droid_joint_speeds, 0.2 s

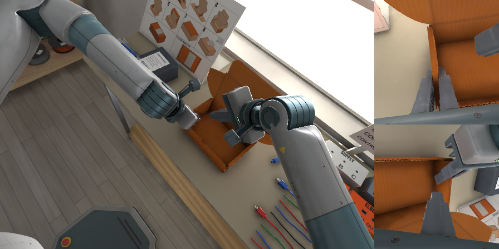R joints 98 24 -85 86 -74 66 -108, 683 40 114, 11 54 -83, 14 82 55, 0. L joints 109 31 -110 115 65 -70 89, 673 109 35, 56 -3 -83, -4 -100 0, 9. Torso joints 605. Base. Camera 389 -88 601, 37 29 -88, 74 -67 9

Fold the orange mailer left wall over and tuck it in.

[-0.11, -0.48, 0.04, -0.66, 0.06, 0.11, -0.49, 1.00, -0.02, -0.01, 0.01, -0.12, 0.02, 0.04, -0.10, 0.96, 0.000, 0.000, 0.000, 0.00]
